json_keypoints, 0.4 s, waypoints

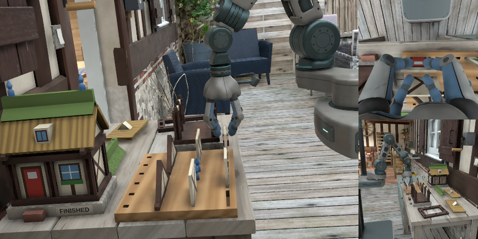R 418 -91 105, 0 1 -100, 74 67 1, 37, tips 0 -28 157, 28 0 158, 0 28 157, -28 0 157. Base. Camera 459 1105 460, 7 -96 -25, -99 -5 -10
{"arm": {"points": [417.5, -91.6, 225.1, 396.7, -110.1, 104.9, 439.0, -71.7, 105.3], "thumb": [0.0, -28.1, 157.1], "index": [28.4, 0.0, 157.6], "middle": [0.0, 28.1, 157.4], "ring": [-28.5, 0.0, 157.2]}, "base": [0.0, 0.0, 0.000]}

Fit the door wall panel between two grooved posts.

{"arm": {"points": [416.5, -91.0, 215.0, 396.0, -109.5, 94.8, 438.2, -71.1, 95.2], "thumb": [0.0, -28.1, 157.0], "index": [28.5, 0.0, 157.6], "middle": [0.0, 28.0, 157.3], "ring": [-28.0, 0.0, 157.1]}}
